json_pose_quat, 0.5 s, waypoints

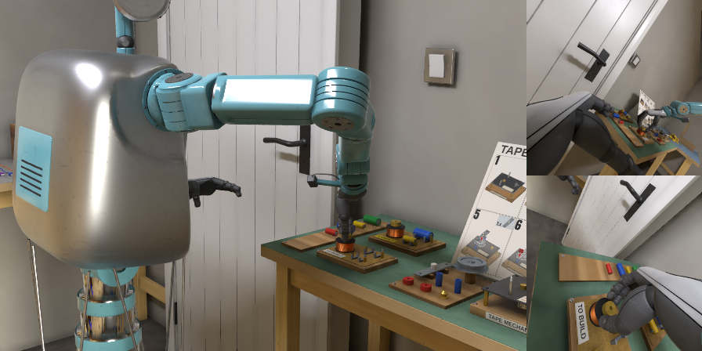R 466 -282 874, 0 -1 -100, 74 67 -1, 30, tips 15 24 125, 24 69 125, 7 70 125. L 362 85 901, -14 -98 -14, -97 17 -20, 96, tips 15 12 123, 21 -106 124, 4 -106 125. Base. Camera -603 -1310 1342, 61 76 -22, 78 -62 0
{"right": {"position": [0.466, -0.282, 0.874], "rotation": [0.002, 0.408, 0.913, -0.005], "gripper": 0.030, "thumb": [0.015, 0.024, 0.125], "index": [0.024, 0.069, 0.125], "middle": [0.007, 0.070, 0.125]}, "left": {"position": [0.362, 0.085, 0.901], "rotation": [0.451, 0.435, -0.618, 0.475], "gripper": 0.096, "thumb": [0.015, 0.012, 0.123], "index": [0.021, -0.106, 0.124], "middle": [0.004, -0.106, 0.125]}, "base": [0.000, 0.000, 0.000]}

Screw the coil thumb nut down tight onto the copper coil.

{"right": {"rotation": [0.002, 0.120, 0.993, -0.004], "thumb": [0.015, 0.023, 0.125]}, "left": {"position": [0.363, 0.085, 0.901]}}
